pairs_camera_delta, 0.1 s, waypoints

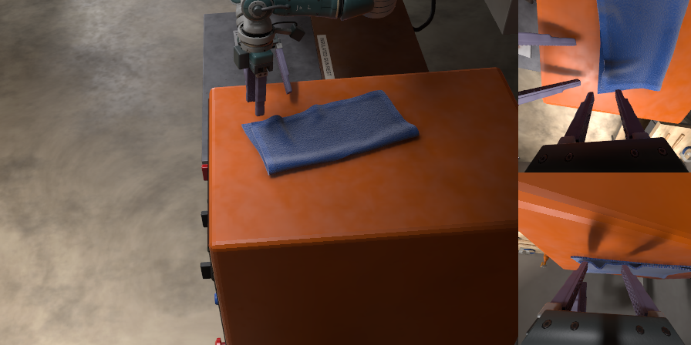R 26 -175 1401, 26 96 -11, 96 -24 15, 64. L -8 -143 1327, -2 73 68, 37 64 -68, 40. Camera 2166, -5 -68 -73

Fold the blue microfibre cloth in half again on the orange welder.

R: position x=-73 y=-14 z=-8 rotation rx=+4.7 ry=-1.6 rz=+0.6 | L: position x=+3 y=-1 z=-25 rotation rx=-4.8 ry=-13.5 rz=-11.1
